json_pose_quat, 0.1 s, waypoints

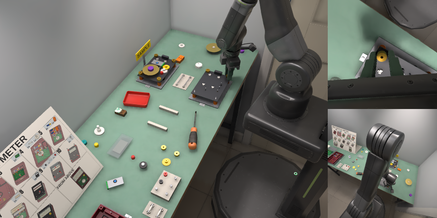R 349 -76 55, 0 0 -100, -72 69 0, 23. Base. Camera -84 889 947, 45 -51 -73, -79 -61 -5
{"arm": {"position": [0.349, -0.076, 0.055], "rotation": [0.000, -0.391, 0.920, -0.002], "gripper": 0.023}, "base": [0.000, 0.000, 0.000]}

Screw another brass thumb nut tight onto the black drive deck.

{"arm": {"position": [0.349, -0.077, 0.055], "rotation": [0.000, -0.676, 0.737, -0.001]}}
